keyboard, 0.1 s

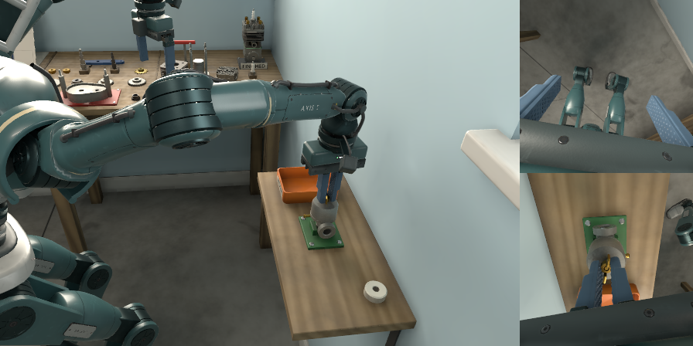R 153 518 646, -1 100 0, -95 -1 -30, 12. L -245 403 1014, 0 100 0, 69 0 -72, 110. Base. Camera 622, 2 59 81, 100 -4 0

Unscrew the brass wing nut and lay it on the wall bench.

R> q11 x12
